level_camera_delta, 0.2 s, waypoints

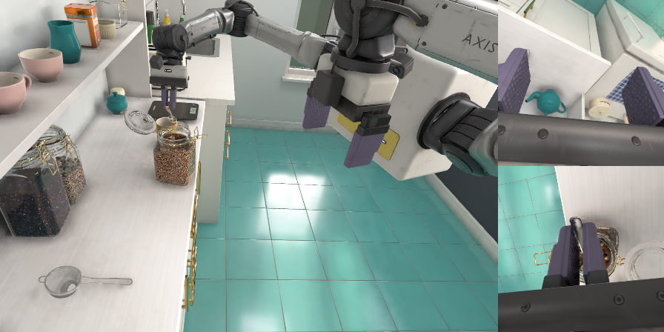R -180 381 797, 3 88 -47, -100 0 -7, 8. L 146 208 385, 0 100 0, 39 0 -92, 94. Base. Camera 673, 6 58 82, 99 -11 0

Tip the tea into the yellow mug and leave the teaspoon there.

R509516477500500500492 B500500500
